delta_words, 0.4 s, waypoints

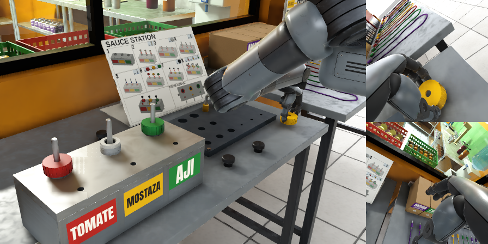R 348 77 1352, 0 100 -1, -49 1 87, 96, tips 17 -13 122, 29 106 123, 6 107 125, -18 107 121. L 378 510 1152, 0 100 0, -67 0 -75, 48, tips 17 -14 124, 26 -79 125, 6 -79 124, -13 -40 62. Base. Camera 543, 1 43 90, 100 -3 0

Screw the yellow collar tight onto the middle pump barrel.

R right 0r500500500 L left 28 up 85 near 10 ccw 8 close 15t501485498i499509499m500509498r500499496 B500500500
